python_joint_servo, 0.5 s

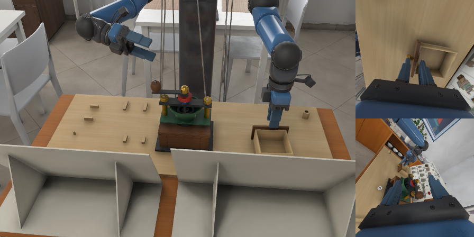R joints 25 -11 105 82 -96 32, 412 -127 260, 32 93 -15, 50 -3 86, 70. L joints 6 13 81 0 -94 -93, 513 263 89, 0 0 -100, 100 5 0, 24. Torso joints 830. Base. Camera 1393 53 787, -78 -7 -63, -9 100 0
right.servo_j([0.430, -0.193, 1.827, 1.423, -1.676, 0.555])
right.gripper.move(0.070)
left.servo_j([0.108, 0.223, 1.413, -0.003, -1.639, -1.627])
left.gripper.move(0.024)
torso.move(0.830)
base.move(0.000, 0.000, 0.000)

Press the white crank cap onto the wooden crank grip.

right.servo_j([0.132, -0.279, 1.705, 1.308, -1.252, 0.987])
right.gripper.move(0.033)
